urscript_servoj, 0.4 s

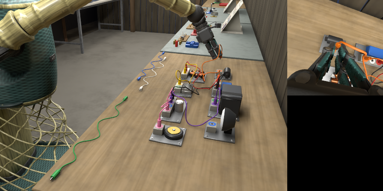R joints 122 -17 26 56 -47 -47 65, 1010 159 119, 53 -13 -84, -22 -98 1, 12. Torso joints 489. Base. Camera 755 -1140 501, -8 89 -44, 100 10 0
servoj([2.1377, -0.2968, 0.4453, 0.9779, -0.8195, -0.8284, 1.1269])
rq_move(229)
set_torso([0.489])
set_base([0.000, 0.000, 0.0000])

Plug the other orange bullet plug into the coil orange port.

servoj([2.1054, -0.2941, 0.4568, 0.9668, -0.8760, -0.8125, 1.1689])
rq_move(255)
set_base([0.000, 0.000, 0.0002])
